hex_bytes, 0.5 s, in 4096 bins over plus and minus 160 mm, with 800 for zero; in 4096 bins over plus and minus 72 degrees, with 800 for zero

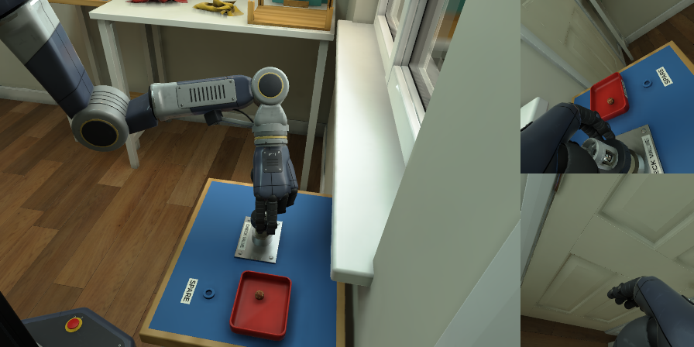R -169 300 -14, 0 100 0, 87 0 -49, 96, tips 15 -12 123, 21 106 124, 4 106 125, -13 107 122, -28 104 102. L 23 498 494, 1 100 0, -9 0 100, 41, tips 14 -18 125, 23 -74 125, 6 -74 126, -10 -42 56, -22 -42 51. Base. Camera 1325, 2 62 78, 100 -3 0

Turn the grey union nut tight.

8048018008008008000008008008008008008008008008008008008008008008007FD808800804800E6CBB480F7D07ED80380880180680D7F78008008007FC80080F800800800
